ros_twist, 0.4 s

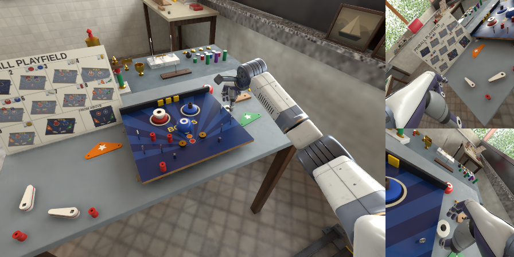R 736 -311 849, 0 0 -100, 100 -4 0, 54, tips 15 12 125, 24 81 125, 6 81 125, -10 40 67, -21 39 60. L 377 442 1006, 0 0 -100, -99 10 0, 72, tips 15 13 123, 15 -106 124, 6 -43 75, -10 -40 66, -22 -39 59. Base. Head -13 44. Camera 130 -18 1334, 70 -16 -70, -22 -98 0

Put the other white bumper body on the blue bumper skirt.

right_twist: {linear: {x: 0.001, y: 0.000, z: -0.048}, angular: {x: 0.00, y: 0.00, z: 0.00}}
right_gripper: {position: 0.054}
right_thumb: {thumb_x: 0.000, thumb_y: 0.000, thumb_z: 0.000}
right_index: {index_x: 0.000, index_y: 0.000, index_z: 0.000}
right_middle: {middle_x: 0.000, middle_y: 0.000, middle_z: 0.000}
right_ring: {ring_x: 0.000, ring_y: 0.000, ring_z: 0.000}
right_little: {little_x: 0.000, little_y: 0.000, little_z: 0.000}
left_twist: {linear: {x: 0.000, y: 0.000, z: 0.000}, angular: {x: 0.00, y: 0.00, z: 0.00}}
left_gripper: {position: 0.072}
left_thumb: {thumb_x: 0.000, thumb_y: 0.000, thumb_z: 0.000}
left_index: {index_x: 0.000, index_y: 0.000, index_z: 0.000}
left_middle: {middle_x: 0.000, middle_y: 0.000, middle_z: 0.000}
left_ring: {ring_x: 0.000, ring_y: 0.000, ring_z: 0.000}
left_little: {little_x: 0.000, little_y: 0.000, little_z: 0.000}
cmd_vel: {linear: {x: 0.000, y: 0.000}, angular: {z: 0.000}}
head: {pan: 0.00, tilt: 0.00}
